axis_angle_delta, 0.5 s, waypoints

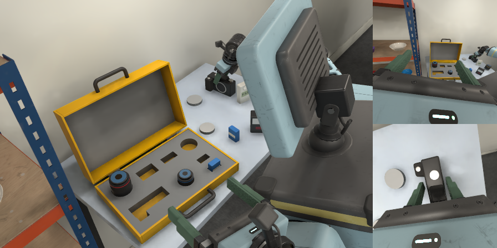R 592 -600 65, 40 -10 -91, -22 -98 1, 53. L 178 299 488, 91 -40 -9, -41 -90 -17, 110. Base. Camera -10 612 961, 42 -63 -65, -87 -49 -8

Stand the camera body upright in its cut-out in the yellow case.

right position: 0.0 0.0 0.9; gripper: 3.2
left position: 0.0 0.0 0.0
base: 0.0 0.0 0.0
